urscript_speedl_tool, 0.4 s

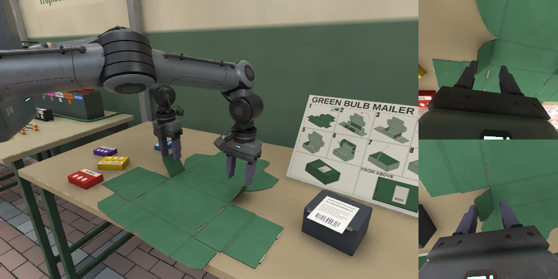R 78 374 646, -6 100 4, -79 -7 61, 52. L -145 374 816, 5 100 -4, 80 -7 -60, 52. Base. Camera 458, -1 37 93, 100 3 0

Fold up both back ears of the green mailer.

speedl(in_tool([-0.002, 0.142, 0.022, -0.45, 0.00, 0.00]), a=5) # right
rq_move(118) # right
speedl(in_tool([0.001, 0.142, 0.021, -0.46, 0.01, 0.00]), a=5) # left
rq_move(119) # left
set_base([-0.001, -0.001, -0.002])
